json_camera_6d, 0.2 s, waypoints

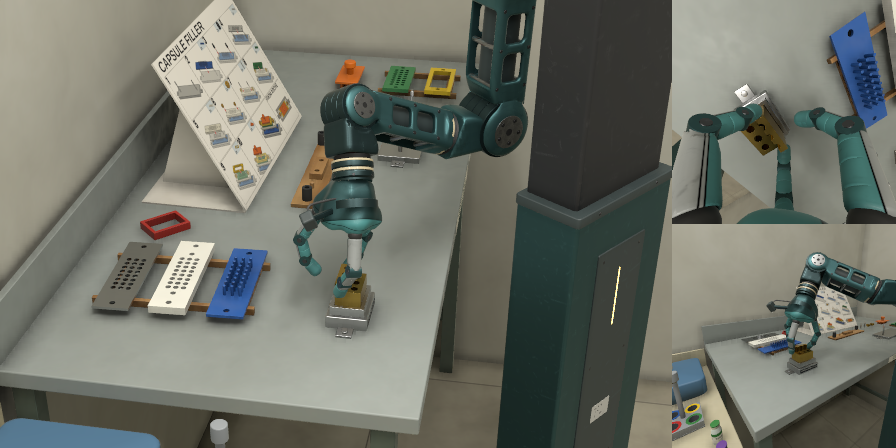R -7 71 1642, -21 84 50, -34 -55 77, 50, tips 0 -38 153, 20 11 149, -34 20 152. Base. Camera 930, 0 -87 -48
{"arm": {"position": [-0.007, 0.071, 1.642], "rotation": [-0.917, 0.005, -0.399, -0.337, -0.546, 0.767], "gripper": 0.050, "thumb": [0.000, -0.038, 0.153], "index": [0.020, 0.011, 0.149], "middle": [-0.034, 0.020, 0.152]}, "base": [0.000, 0.000, 0.000]}

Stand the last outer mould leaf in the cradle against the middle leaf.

{"arm": {"position": [-0.007, 0.076, 1.644], "rotation": [-0.917, 0.006, -0.399, -0.337, -0.546, 0.767], "gripper": 0.035, "thumb": [0.000, -0.028, 0.150], "index": [0.019, 0.011, 0.149], "middle": [-0.021, 0.012, 0.149]}, "base": [0.000, 0.000, 0.000]}
